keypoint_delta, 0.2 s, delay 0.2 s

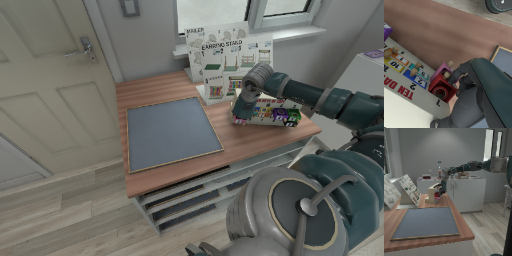R 215 473 552, 4 56 83, -3 83 -56, 51, tips 15 0 124, 15 87 125, 7 44 71, -10 40 63, -21 40 57. Base. Head -50 48. Camera 1422, 0 74 67, 100 0 0

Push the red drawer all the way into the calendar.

R497490501505533483504499495t499513501i501495501m500500500r500500500l501500501 B500500500
